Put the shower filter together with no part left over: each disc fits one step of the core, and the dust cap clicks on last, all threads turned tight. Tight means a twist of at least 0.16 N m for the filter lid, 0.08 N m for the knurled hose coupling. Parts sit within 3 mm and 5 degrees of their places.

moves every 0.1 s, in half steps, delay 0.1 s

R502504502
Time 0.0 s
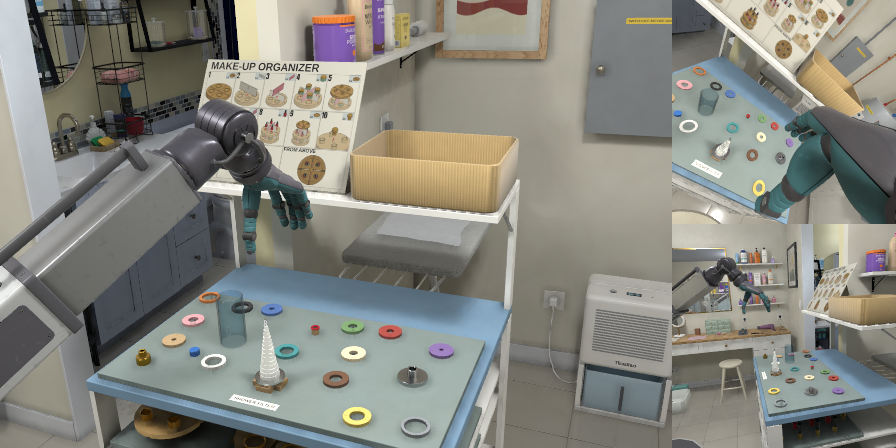C520 R469601511500600501545499589093t515490622i521603619m504605623r487605619l472601598e444564469

R502498502
R500486500e500474500
R500470500e500458500
R502456502e500444502
R502450502e502438502
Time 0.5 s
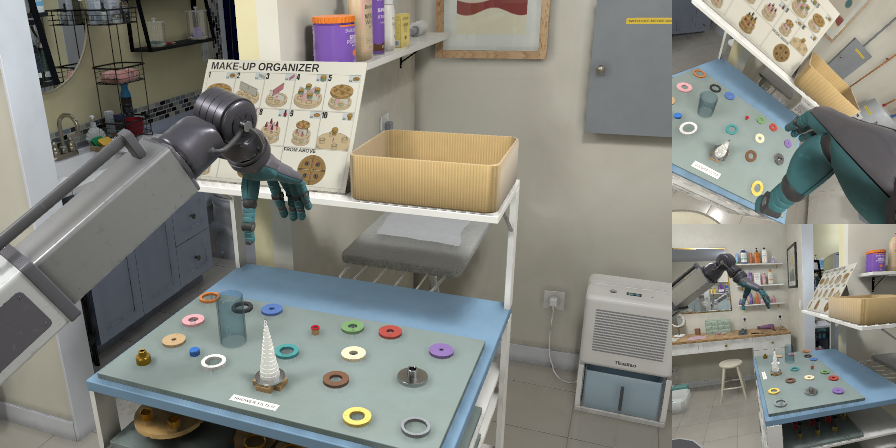C520 R469596511500600501545499589093t515490622i521603619m504605623r487605619l472601598e444560469

R500446500e500436500
R500452500e500442500
R502456502e502446502
R502462502e502450502
R502472502e500458500
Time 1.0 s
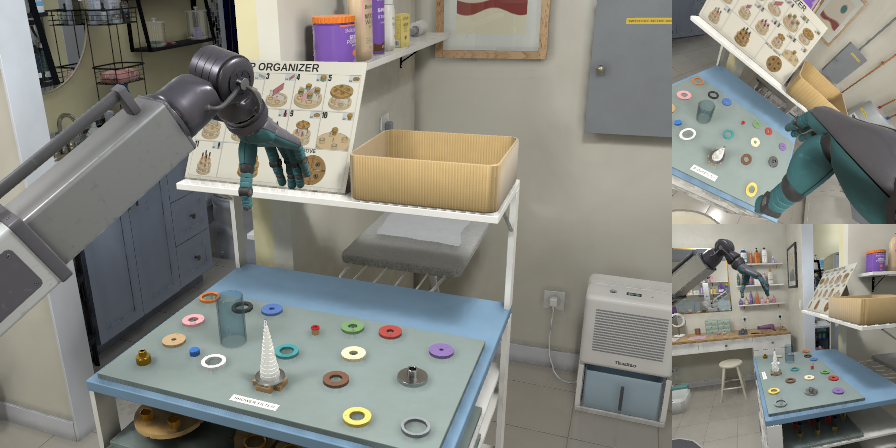C520 R469581511500600501545499589093t515490622i521603619m504605623r487605619l472601598e444546469

R500486500e498472498
hold
hold
R502502502
hold
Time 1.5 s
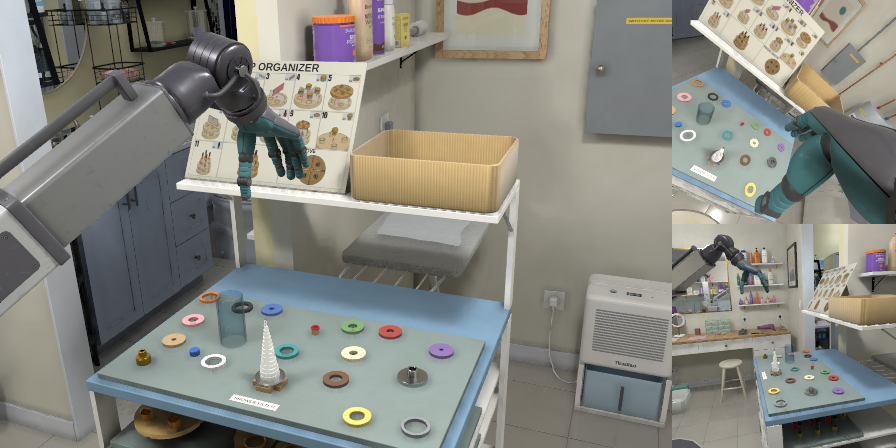C520 R469578511500600501545499589093t515490622i521603619m504605623r487605619l472601598e444542469

hold
B505498500
B517492500
B531485500
B542480500
B548478500
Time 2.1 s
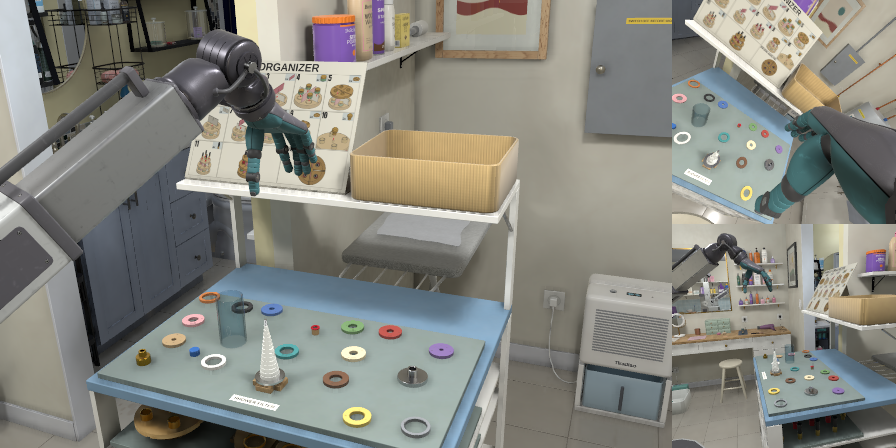C520 R474578515501600501545499589093t515490622i521603619m504605623r487605619l472601598e450542474

B549478500
B544480500
B534484500
B521490500
hold
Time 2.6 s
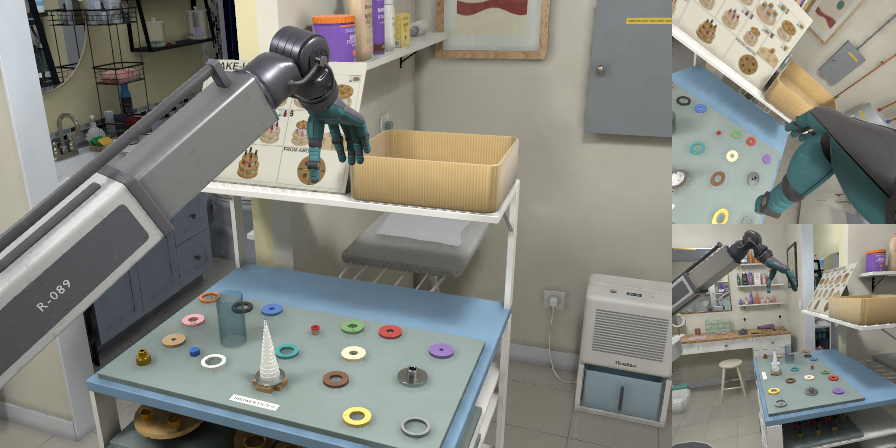C520 R496579532500600500545500589093t515490622i521603619m504605623r487605619l472601598e470541489

hold
hold
hold
hold
hold
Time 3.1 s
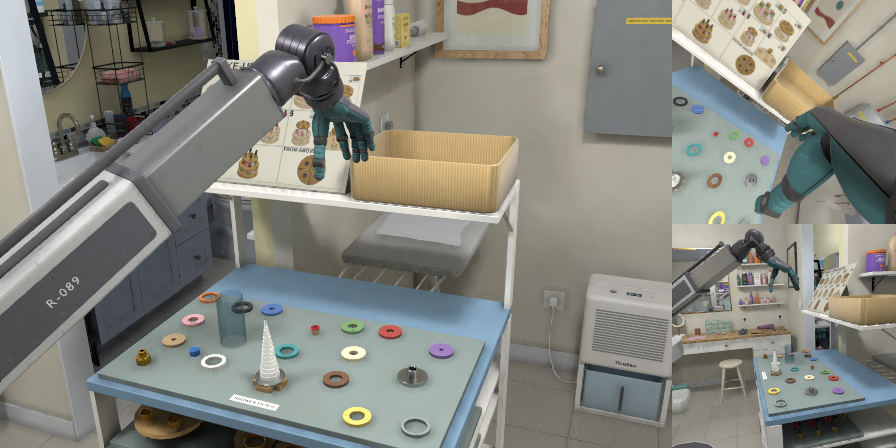C520 R497578533500600501545499589093t515490622i521603619m504605623r487605619l472601598e472541490

Ri498500500m500490501r500496501
Ri497500500m500468497r500473503l501488505
Ri495500500m501444480r501446490l504462505
Rm502448469r503439468l508441489
Rm502467473r504455457l509447470
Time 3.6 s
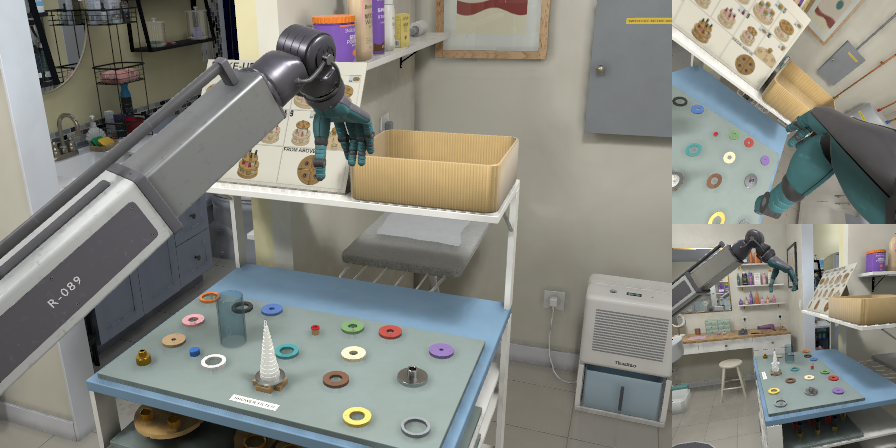C520 R497578533500600501545499589082t515490622i518603619m504571619r487577622l473586604e472541491

Rr502480472l507469469
Rm501495492r501495489l504491484
Rm500497493r500499497
R504514498500502502500t500503500i500498501r501499495l501499496
R513538487502504504500t500506500i499495502r500499495
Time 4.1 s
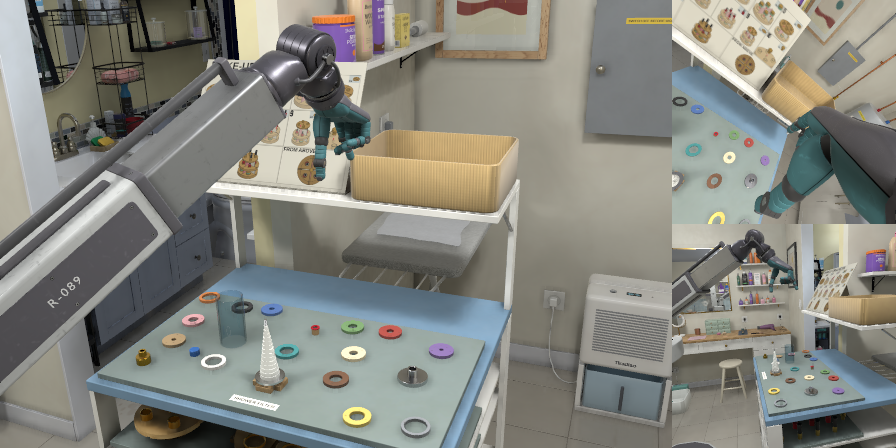C520 R497578533500600501545499589065t515490622i516603619m506537589r491532583l481533575e472541491

R523566479504506508500t500509500i499492502
R530588470505508510500t500510500i500490503l501500499
R534602466505510512500t500511500i500490502
R536604464507510512500t500510500i500492502
R536604466507510510500t500503500i500498501
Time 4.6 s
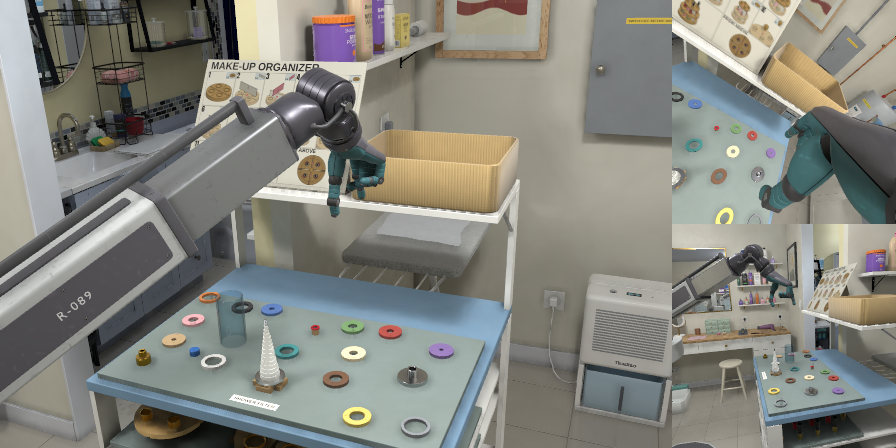C520 R503596526493600504551500586046t515502622i515592622m506537587r491532578l481532571e478557484

R534604466507510510500t500501500i500498500
R534604464507512512500t500501500i500497500
R536604464507512512500
R534604466507510510500t500502500
R534604466507510510500
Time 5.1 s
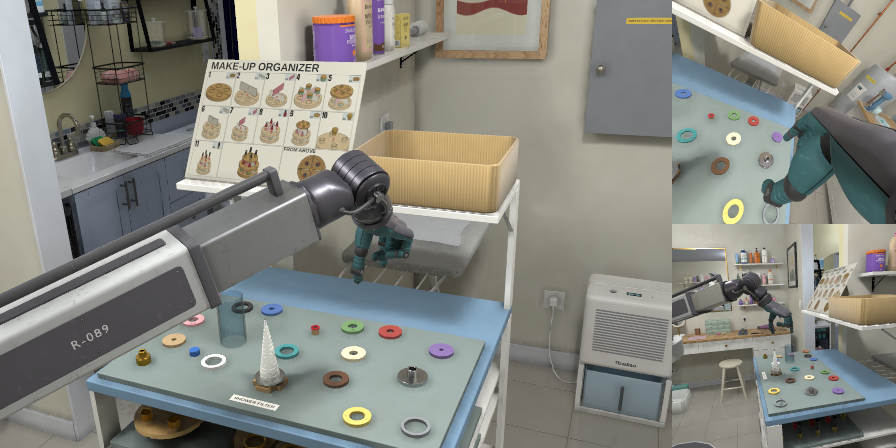C520 R512624517483598512559500580038t515508622i516586622m506536587r491532578l481532571e487582473

R534606464507510510500
R534604464507510510500
R534604464507510510500
R534604466507512510500
R532604466508512508500
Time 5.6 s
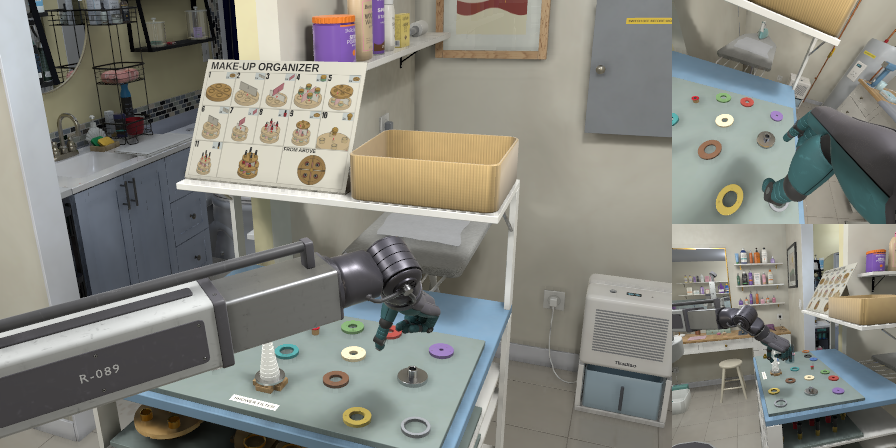C520 R521651507475595521566501575037t515509622i516586622m506536587r491532578l481532571e495607462

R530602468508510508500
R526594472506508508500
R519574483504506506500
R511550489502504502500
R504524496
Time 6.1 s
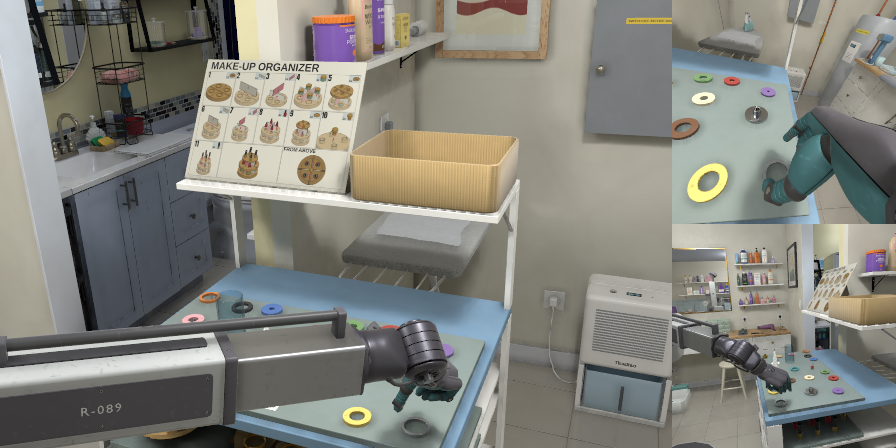C520 R528676500470591529572502569037t515509622i516586622m506536587r491532578l481532571e503629454

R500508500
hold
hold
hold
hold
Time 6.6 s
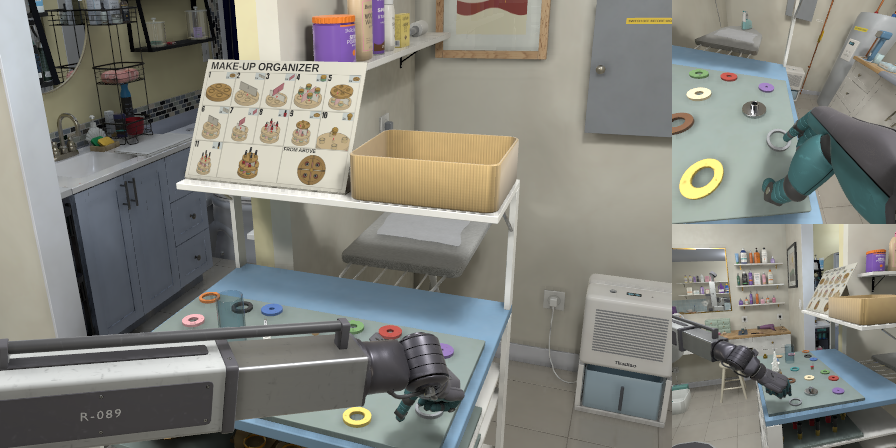C520 R529679499470591530573502568037t515509622i516586622m506536587r491532578l481532571e503632453

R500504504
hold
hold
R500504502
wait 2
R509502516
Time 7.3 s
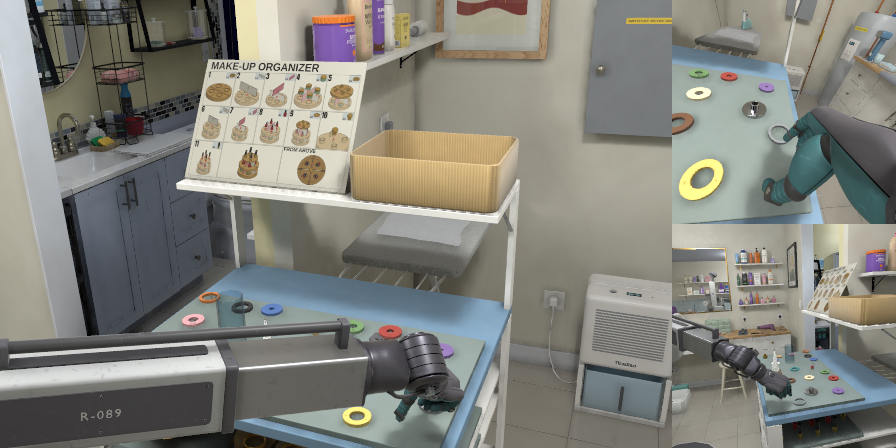C520 R529679499470591530573502568037t515509622i516586622m506536587r491532578l481532571e503632454

R520500533500502500500
R533498552
R540498562
R537500556
R527502543500502500500
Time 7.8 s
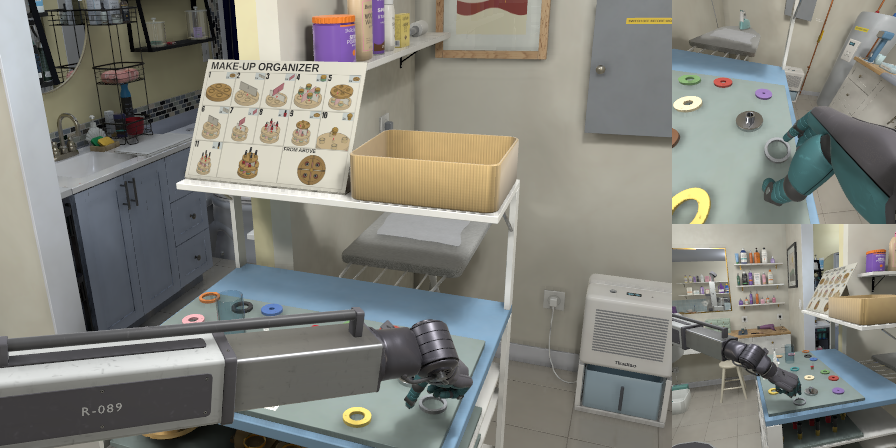C520 R535678509470591530573502568037t515509622i516586622m506536587r491532578l481532571e509631462

R515502525
hold
hold
hold
hold
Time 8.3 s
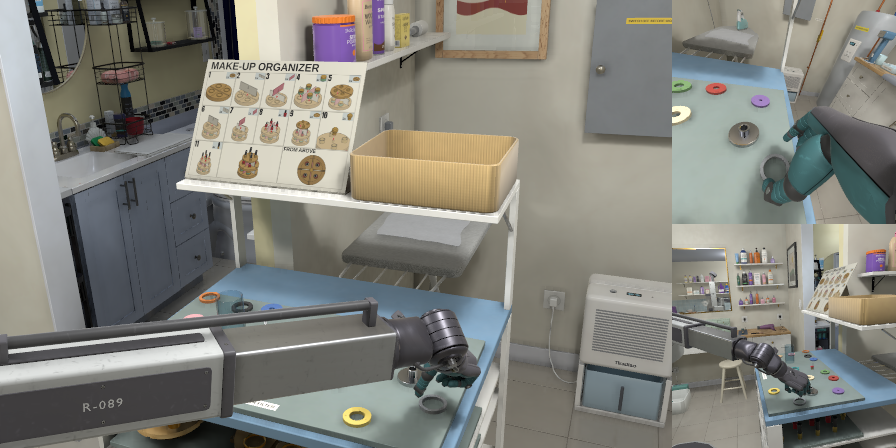C520 R539678515470591530574502567037t515509622i516586622m506536587r491532578l481532571e513631468

R500520502
R498536502
R498538502
R498534502
R500530502
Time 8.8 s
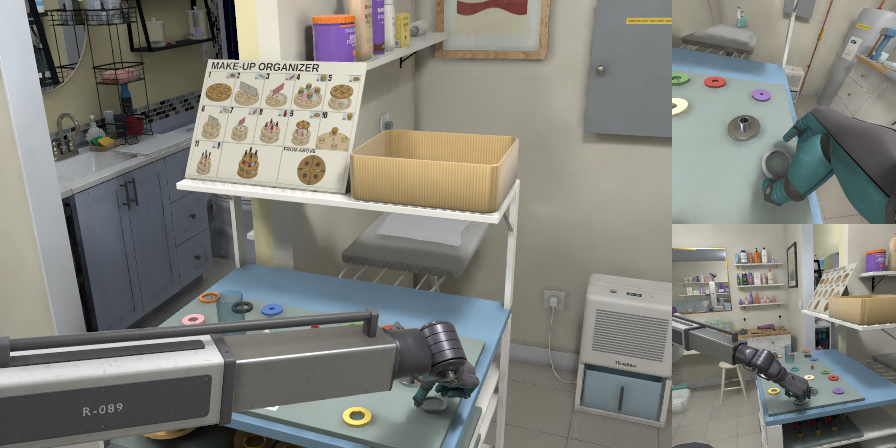C520 R538684515470591530574502567037t515509622i516586622m506536587r491532578l481532571e513636468

R500528502
R500518500
R500508500
hold
Rt498500500
Rt498499500i499492501
Rt498502500i499489501
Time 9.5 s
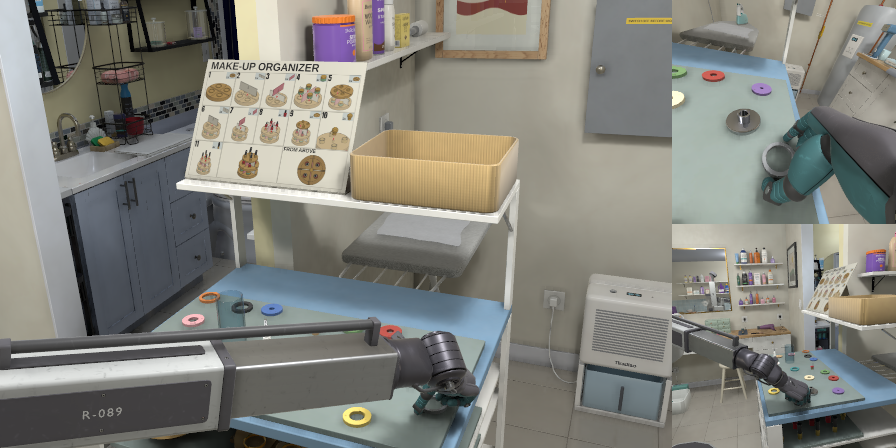C520 R538688515470591530574502567036t517509622i516586622m506536587r491532578l481532571e513640468

Rt499504500i500491500
Rt499504500i500497500
hold
Rt499505500i500501500
Ri500505500
Rt499506500
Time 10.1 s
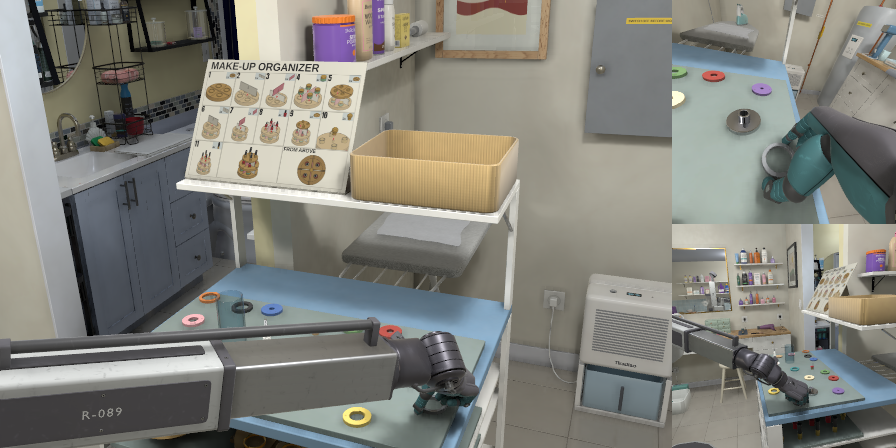C520 R538688515470591530574502567033t517510622i515580623m506536587r491532578l481532571e513640468

hold
Rt499506500
Rt498506500
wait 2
Rt499505500
hold
Rt499509499i500492501m500499499r500499498l501500499
Rt500518497i501482500m500498496r500499496l502499496
Rt500527494i502475498
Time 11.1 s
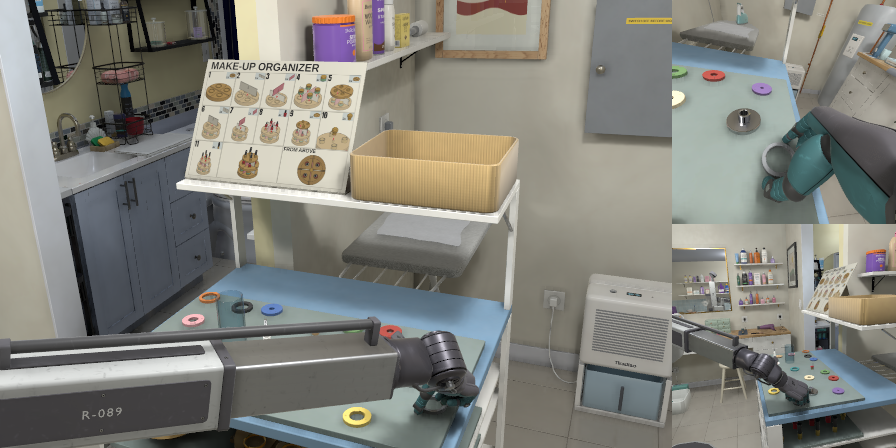C520 R538688515470591530574502567030t517513622i515581623m506536586r491531577l482532570e513640468

Rt500521495m500498496r500499496l502499496
R498504502m501498496r500499496l502499496
R500502502i502479498m501498496r500499496l502500496
R500498502m500499496r500499496l501500496
R500496502t500526493i502472494m500499496r500499496l501500496
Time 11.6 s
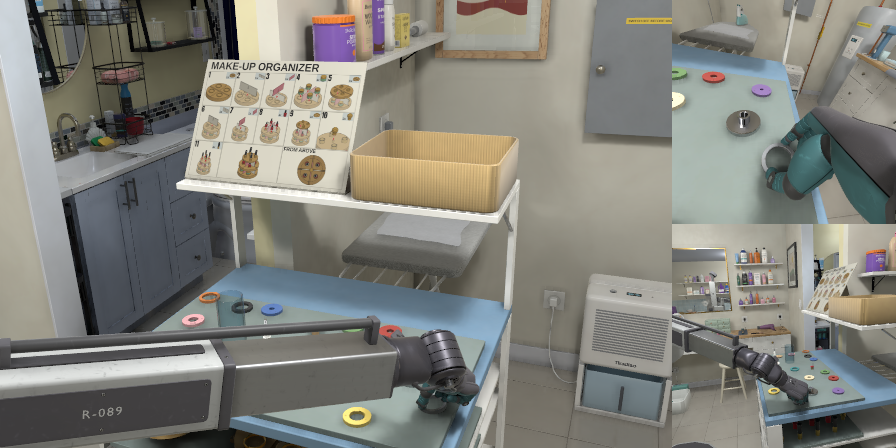C520 R538687515470591530574502567018t518521621i516576623m507533579r491530572l483531563e513639468

R500490500t501529492i502473494m500499496r500499496l501500497
R498484502t502523495i501482497m500499496r500499496l500500497
R486470505t504516497i501490499m500499496r500500496
R469458512500500502500t504516496m500500496r500500496l500500498
R443452519498498504500t504517496r500500496
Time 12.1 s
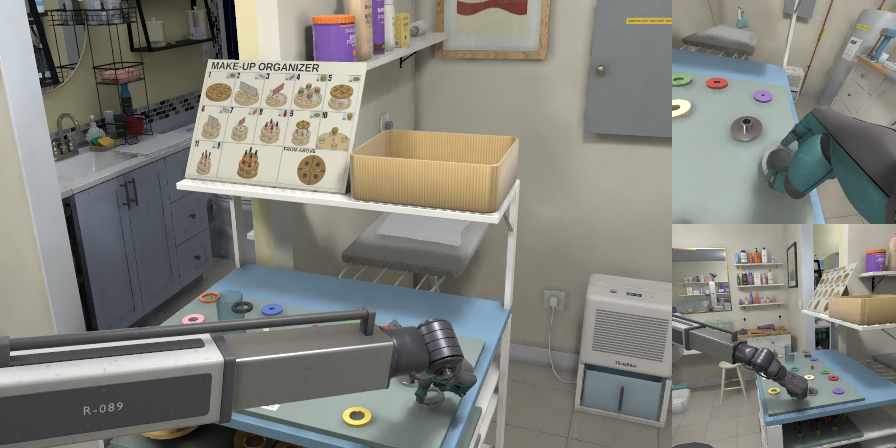C520 R536681516470591530574502567017t515520623i515574623m507531573r492529567l483530558e512635468

R423454525t502517495i501486498m500501498l501501499
R414456529498498504500t502519494i502483497m500501498r500500497
R410460531t502522494i502480497
R410460533498498504500t502524492i502478496
R410462531496498504500t503527491i503476495
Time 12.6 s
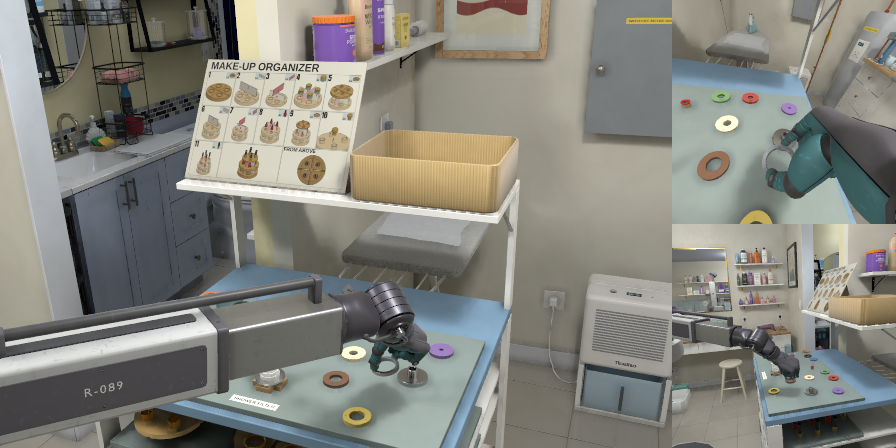C520 R515669523467590528573505568017t516521623i515574623m507533570r492528564l483531556e494623473

R410462529496500506500t503529490i504473494
R410460529
R410462531498498504500i503475494
R410462531498498504500
R410462531498498506500
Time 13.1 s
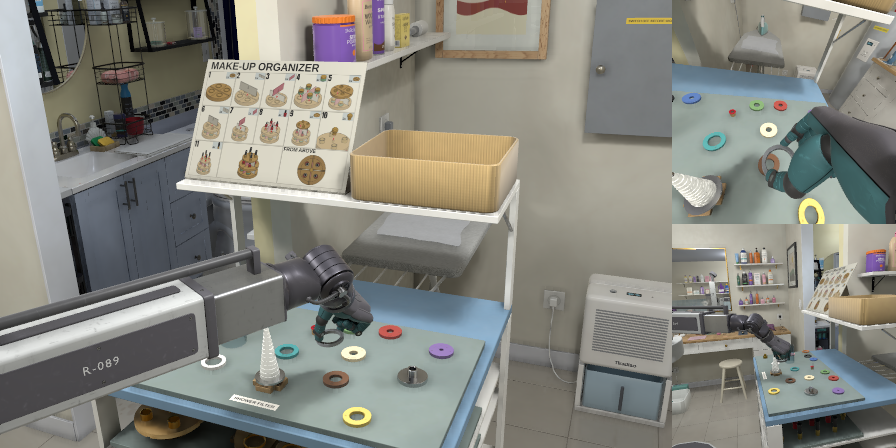C520 R490657530464590526572509568017t516520623i516573623m507533570r492528564l483531556e473613479

R410460531498498506500
R412464531498498504500
R418470529498498504500
R439498522
R465530514
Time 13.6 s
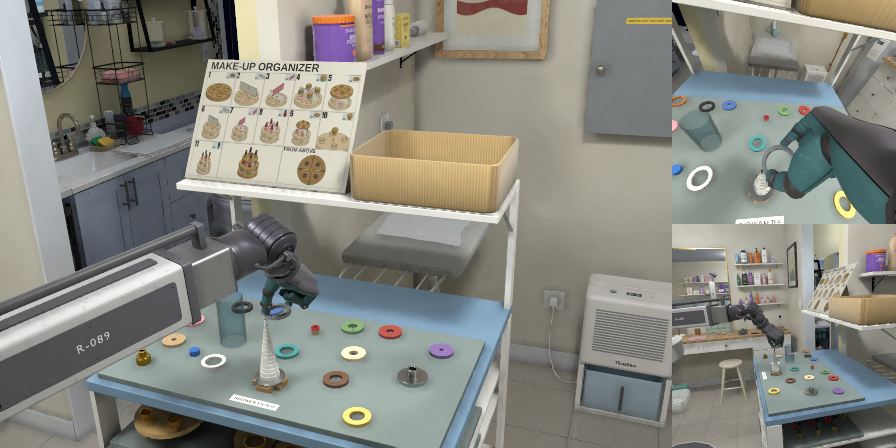C520 R466647538461589524571513569017t516520623i516573623m507533570r492528564l483531556e453604485

R486554507500500502500t504526491i501480496
R498560502t504519494i500487498
R502558502t503517495i500490499
R502548500
R502530500i502487499
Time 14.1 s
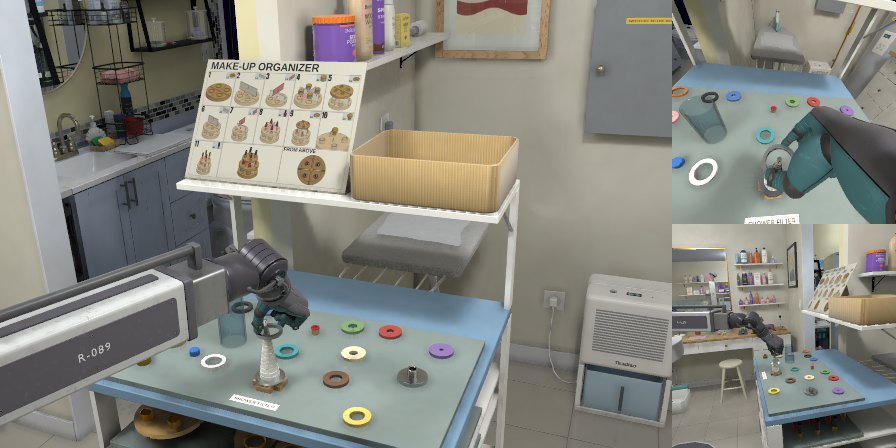C520 R463660539460588524571514569017t518521622i514575623m507533570r492528564l483531556e449613486

Rt501515496
Ri502485498
hold
hold
hold
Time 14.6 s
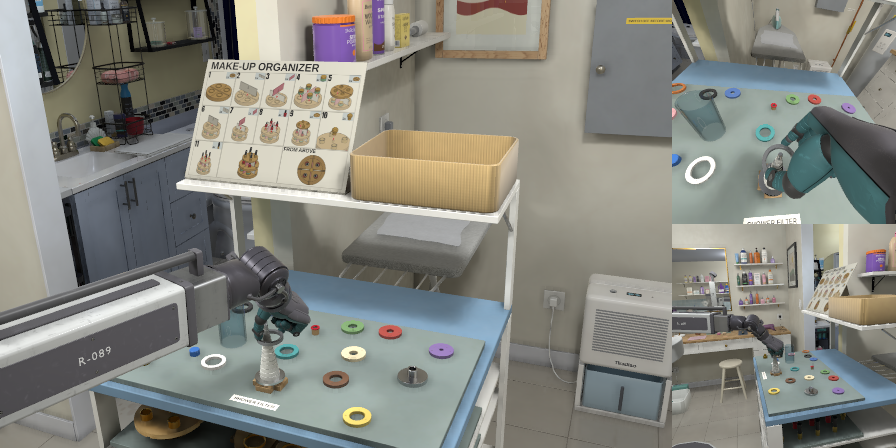C520 R463663539460589524571514569017t518521622i515575623m507533570r492528564l483531556e449616486

hold
R502504500
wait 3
R498522498t500516496
R494542496
R494552496
R496552498
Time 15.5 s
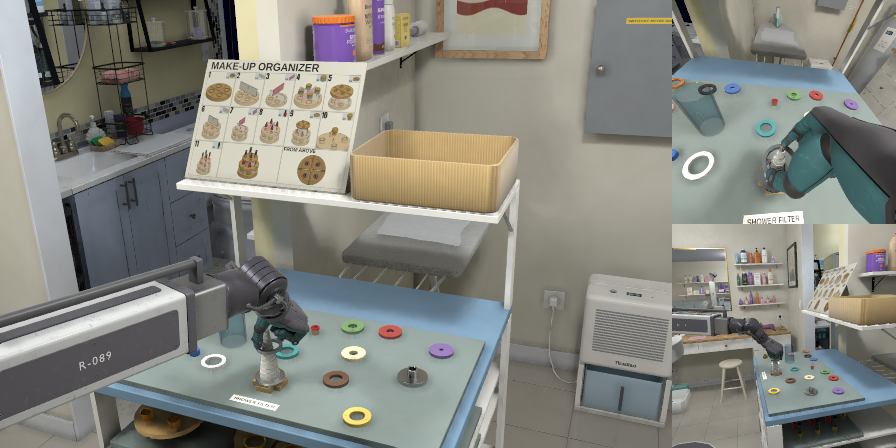C520 R462668538460589524571514569017t517521622i515575623m507533570r492528564l483531556e448619485

R498552500
R500550500
R502538500
R502528500
R502522502
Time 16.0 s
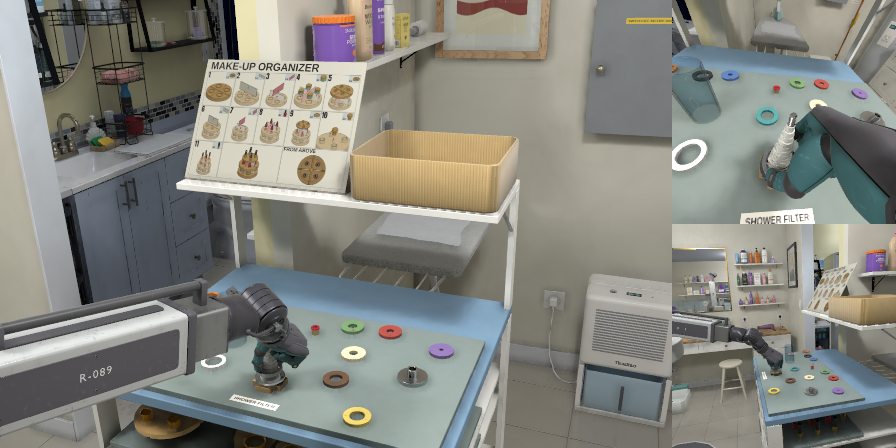C520 R461680537460589524571514569017t516521622i515575623m507533570r492528564l483531556e448629485

R500520502
R500514500
Rt501517495i502485498
Rt500519495i502482498
Rt500522493i502480497
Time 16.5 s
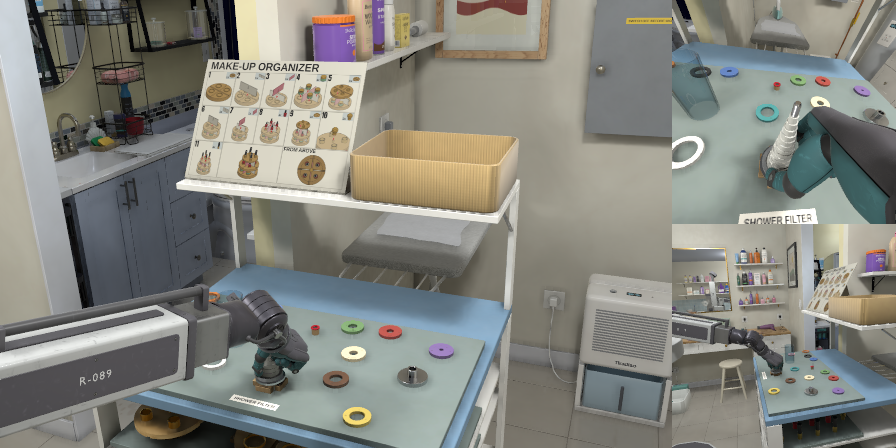C520 R461682538460589524571513569017t517521622i515575623m507533570r492528564l483531556e448632485

Rt500517495i501483498
Rt500506499i500494500r500500499
Rt500499500i501500500r500500501l499500500
Ri501501500r499500500l499500500
Rt500499500r500500499l501500500
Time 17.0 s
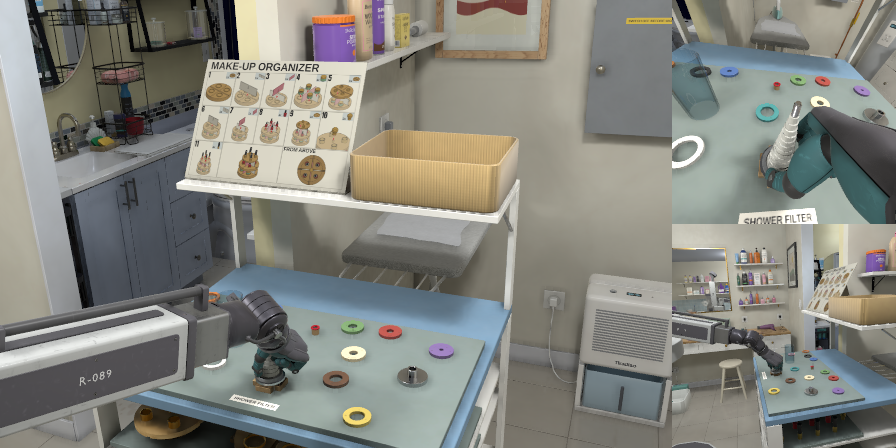C520 R461682537460589524571513569019t518521622i515576623m507533570r492528565l483531556e448632485

Rt500499500i500501500r500500499l501500500
Rt500497500i500503500
Rt499491500i500508500m500500504r500500503l500500502
Rt497487500i499512499m500501505l500500508
Rt497489499m500502509r500502509l500500511
Rt498496500i499503500m500502509r500501506l500500506
Ri500498500m499503508l500500505
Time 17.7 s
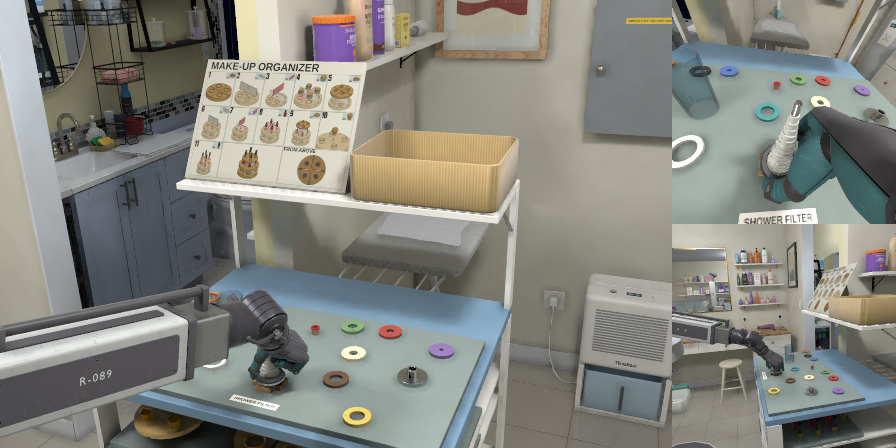C520 R461683537460589524571514569037t516508622i515588622m507534575r492529569l483531562e448632485

Rt500502500m499502507r499501503l500500504
Rm500501505l500500504
R502498502m500500502r499501503
R502476502m500500502r500501502l500501502
R500450500l500501502
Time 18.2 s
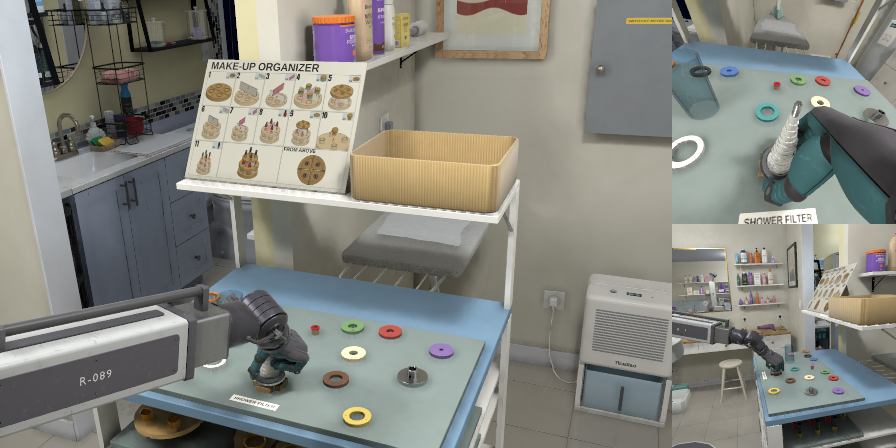C520 R461682538460589524571514569036t515509622i515586622m506536586r491531576l482531568e448632485

R500424500
R500408504l500501502
R493404516502500498500
R486410531
R473432556502500498500
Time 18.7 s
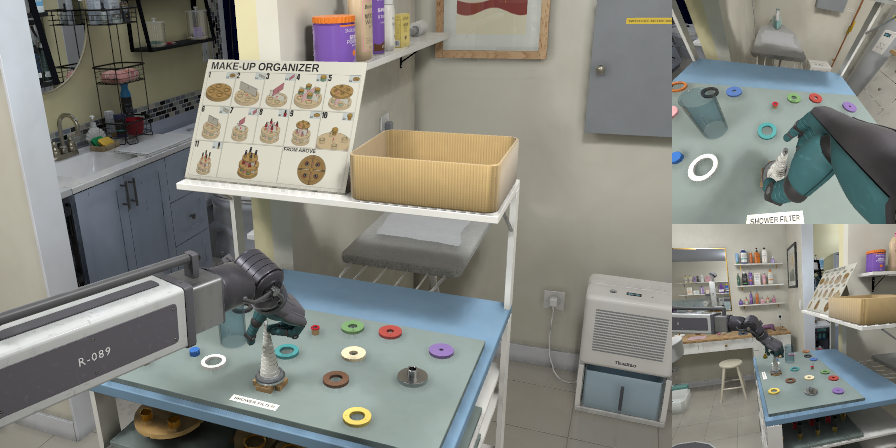C520 R461661539461589524571513569036t515509622i515586622m506536587r491531578l482532570e447615486

R465460578
R459486593502498498500
R457506595
R455516595502500498500
R455518595
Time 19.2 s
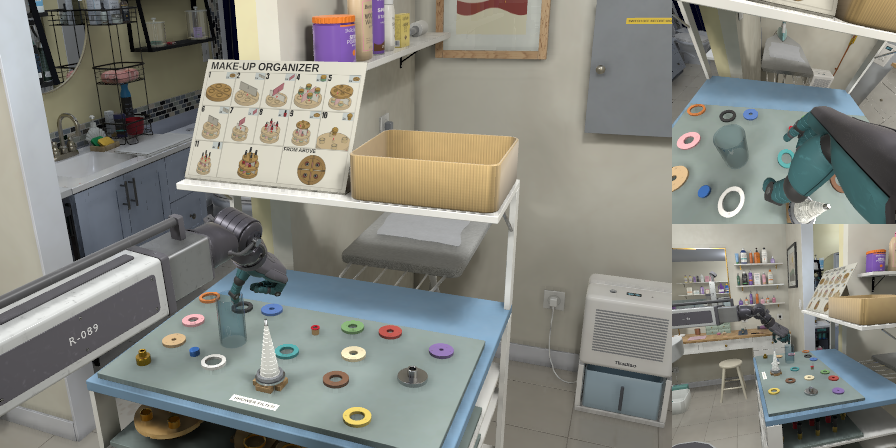C520 R451651559463589524571511570036t515509622i515586622m506536587r491531578l482532570e439606503

R455518595504500498500
R457518595504500498500
R457518595
R457518595502500498500
R457516593
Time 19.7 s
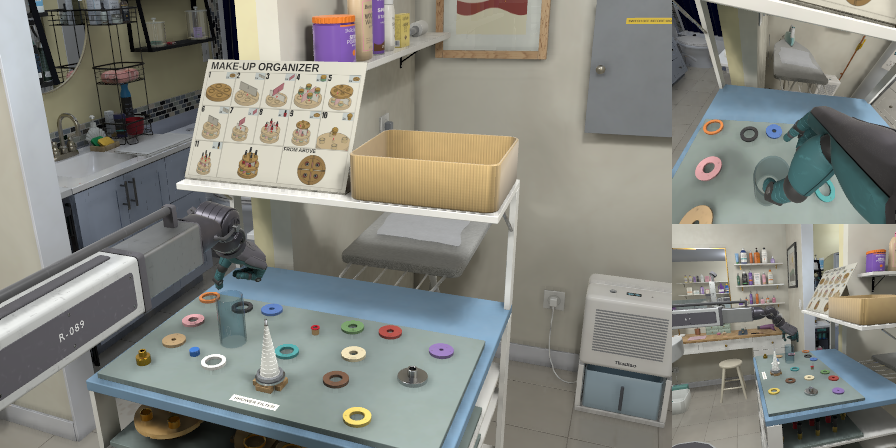C520 R438655584464590526571508570036t515509622i515586622m506536587r491531578l482532570e430610526

R457516593504500498500
R457516593504500498500
R457516593502502496500
R457518593502502498500
R457524591504500498500
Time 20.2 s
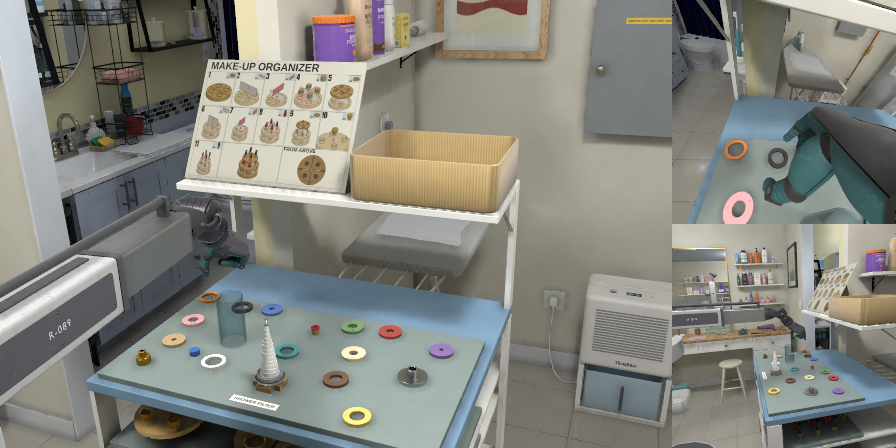C520 R426659610467590527572506569036t515509622i515586622m506536587r491531578l482532570e419614550

R461538586
R465552578502500498500
R473572560502500498500
R482584539502500498500
R493574518
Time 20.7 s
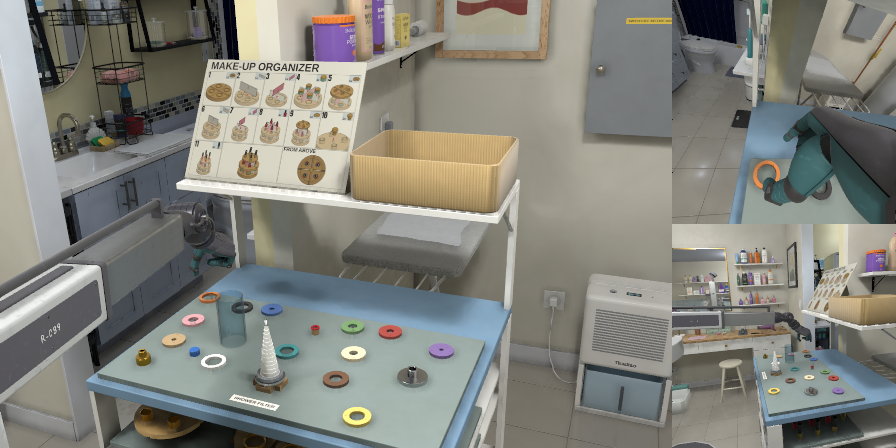C520 R415671631469591528572503570036t515509622i515586622m506536587r491531578l482532570e410625570

R500556506
R502532498502500500500
R502512498
hold
hold
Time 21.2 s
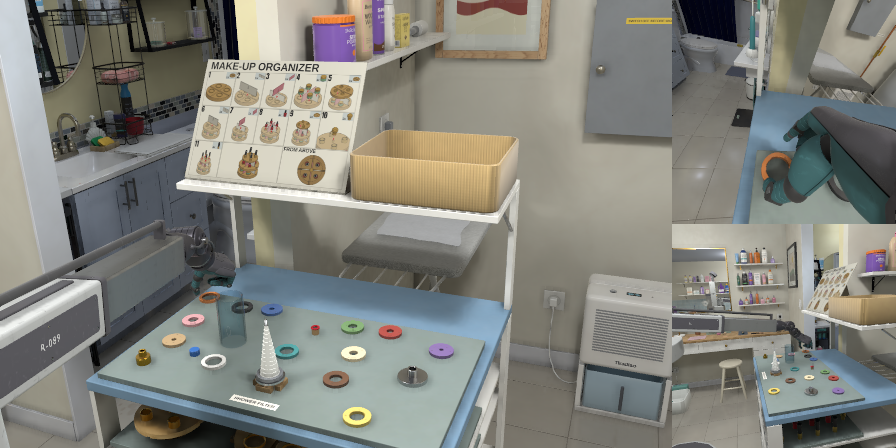C520 R414683634469590529572502570036t515509622i515586622m506536587r491531578l482532570e408636573

hold
hold
R504500498
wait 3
R498514494
R495524488
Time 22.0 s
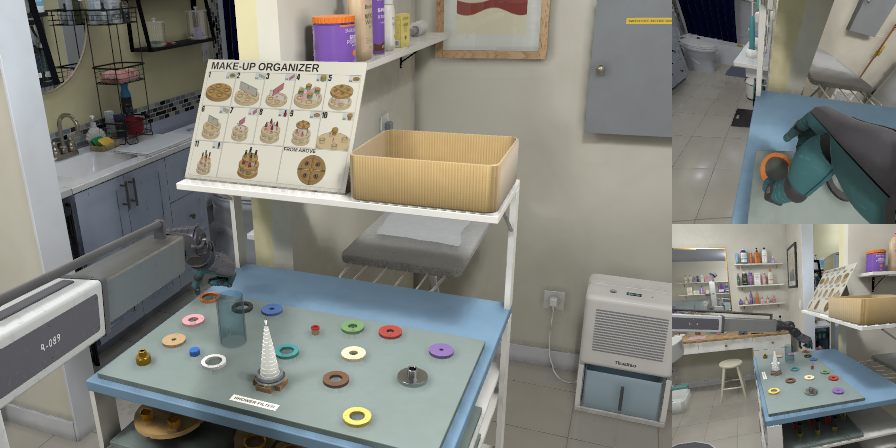C520 R414683633469590529572502570036t515509622i515586622m506536587r491531578l482532570e409635572

R497530490
R500528496
hold
R502506500
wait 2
Rt499502500i500492500
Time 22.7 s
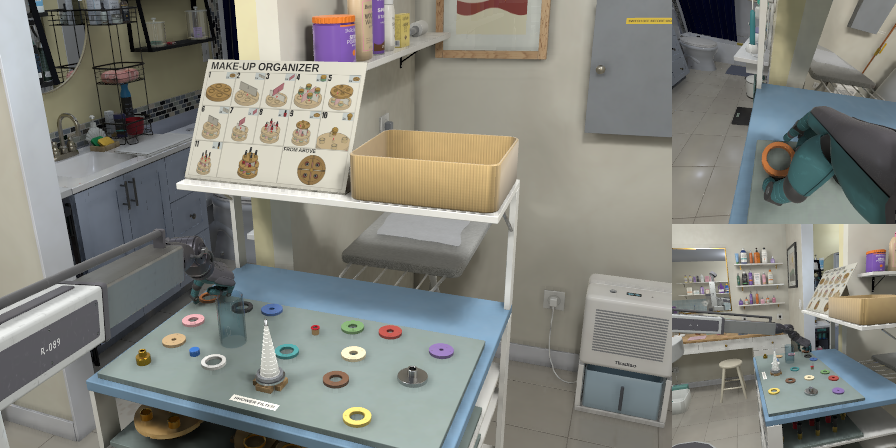C520 R413688632469590529572502570036t516509622i515586622m506536587r491531578l482532570e408640571

Rt499504500i500490500
Ri500490500
Ri500498500
hold
Rt500505500
Rt500505500
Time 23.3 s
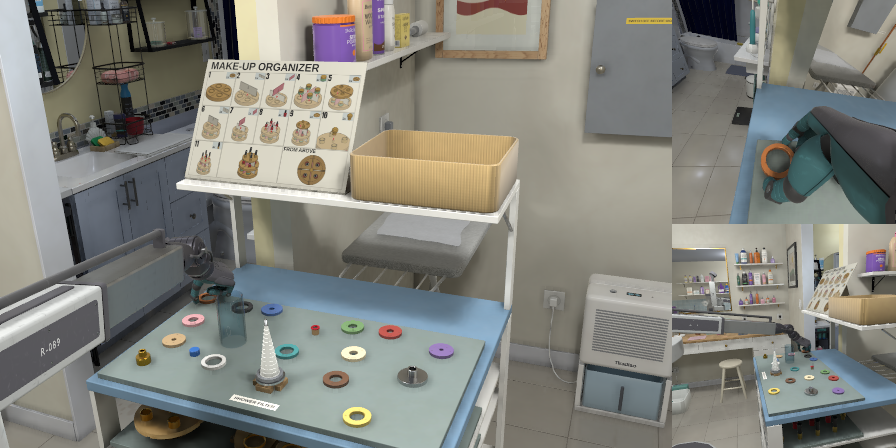C520 R413688632469590529572502570031t516511622i515579623m506536587r491531578l482532570e408640571

R502506502t500506500
Rt499506500
hold
Rt499506500
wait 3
Rt499503499
Rt500511498i501489500m500500498r500499499l501500499
Rt501520496i502480498m500498496r500499496l501499497
Rt501526494i503473495m500498496l502499496
R502504500m500498496r500499496l502499496
R502502500m500498496r500499496l502500496
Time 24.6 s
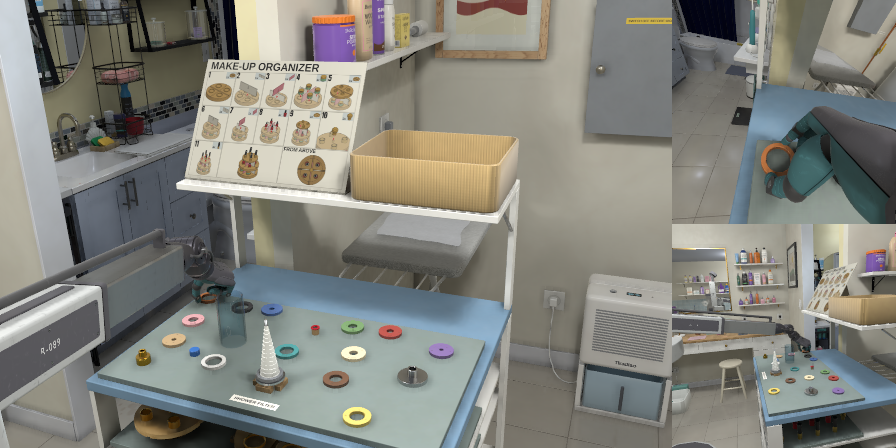C520 R413688632469590529572502570024t516516622i516576623m506534584r492531575l482531567e408640571

R502498500m500498496r500499496l501499496
R500498500m500499496r500499496l501499496
R500492500m500499496r500499496l501499496
R502486500t502522494i502480496m501499496r500499496
R502472498m501499496r500499496
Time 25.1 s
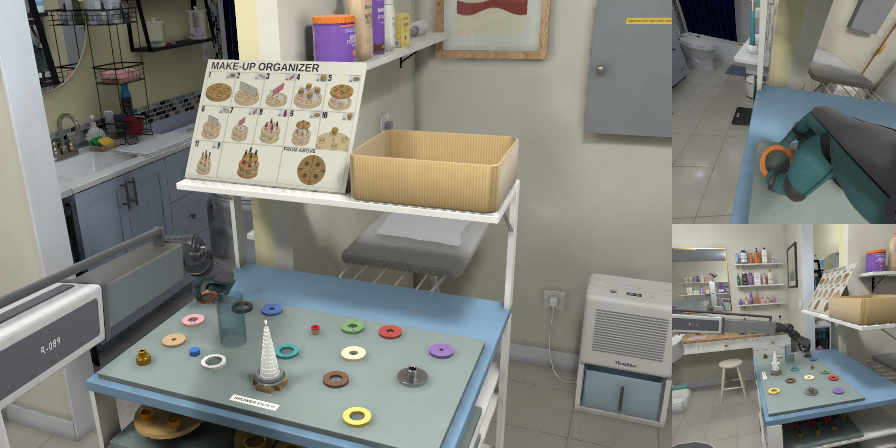C520 R413686632469590529572502570018t515518622i516571623m506532578r492529570l484530561e408639571

R504452496t503519495i501485497m500499496r500499496l500501499
R509432485t503512497i500492499m500500497r500500496l500501499
R518416471498500502500t503509498i500495499m500500497l500501499
R527420448t502509498m500501498r500500497l500501499
R536434430498500504500t501510498i500492499m500501498r500500497
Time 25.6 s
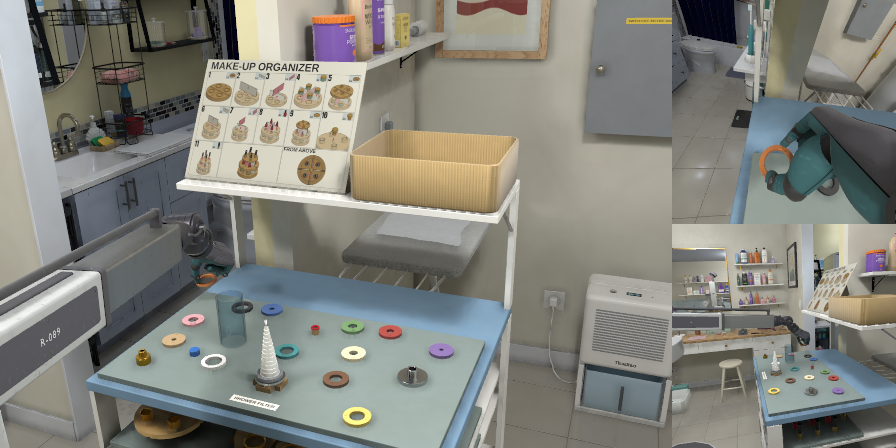C520 R415671629469591529572502570018t516518622i516572623m507531572r492528566l483530558e409625568

R543454417498500504500t501512498i501489499
R551468409498500504500t501514497i501486498
R551478405t501517496i502484497
R551482405496500502500t501520495i502482497
R551482405496500504500t502522494i503480496
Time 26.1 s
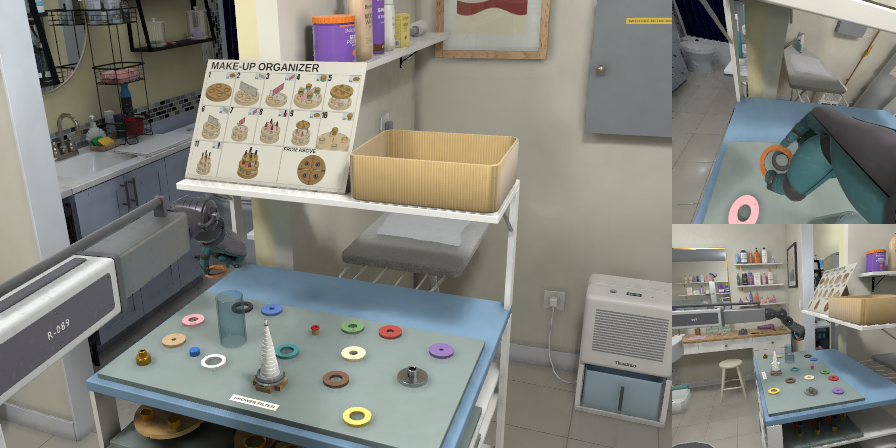C520 R427658607466590528572505569018t517518622i515572623m507532570r492528564l483531556e420614546

R551480405
R551480405498500502500t503527492i503476494
R551482405496498504500
R551482407
R551482407496500502500
